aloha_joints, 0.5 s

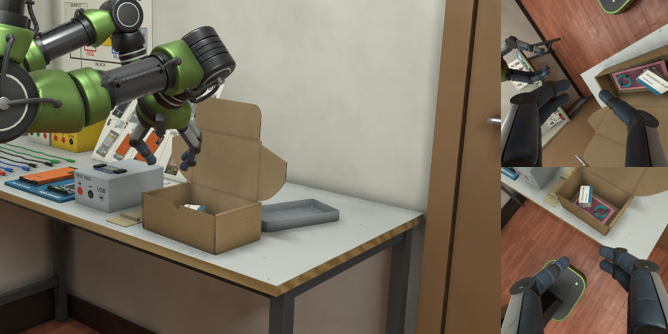R joints 8 -20 123 52 -109 46, 376 -124 221, 42 34 -84, 63 -78 -1, 42, tips 0 -30 145, 12 29 147, -12 29 147. L joints -12 7 105 7 -95 -112, 486 22 252, -20 -65 -73, 61 51 -61, 41, tips 0 30 146, 12 -29 146, -12 -29 147. Torso joints 755. Base. Camera -443 -980 494, 75 61 -24, 64 -77 3
[-0.216, 0.119, 1.827, 0.119, -1.667, -1.960, 0.33, 0.000, 0.030, 0.146, 0.012, -0.029, 0.146, -0.012, -0.029, 0.147, 0.141, -0.354, 2.141, 0.906, -1.901, 0.801, 0.33, 0.000, -0.030, 0.145, 0.012, 0.029, 0.147, -0.012, 0.029, 0.147, 0.755, 0.000, 0.000, 0.000]

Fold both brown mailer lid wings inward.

[-0.018, 0.201, 1.655, 0.248, -1.797, -1.476, 0.33, 0.000, 0.030, 0.146, 0.012, -0.029, 0.147, -0.012, -0.029, 0.147, 0.196, -0.112, 1.917, 0.917, -1.913, 0.701, 0.34, 0.000, -0.030, 0.145, 0.012, 0.029, 0.147, -0.012, 0.029, 0.147, 0.755, 0.000, 0.000, 0.000]
